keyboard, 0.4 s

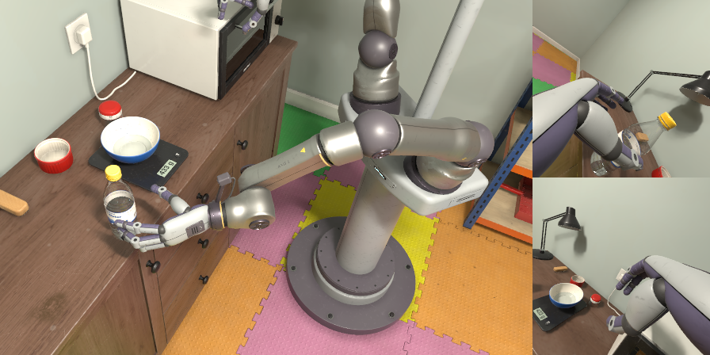R -20 656 1095, -44 88 -17, -90 -43 8, 50, tips 16 18 137, 25 84 138, 5 85 138, -11 30 88. L -194 851 647, -87 13 47, 47 -4 88, 100, tips 16 7 136, 28 -110 138, 5 -110 138, -17 -110 134. Camera 997, 7 75 66, 100 -9 0

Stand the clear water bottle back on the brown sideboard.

L> d3 r3 s2 l1
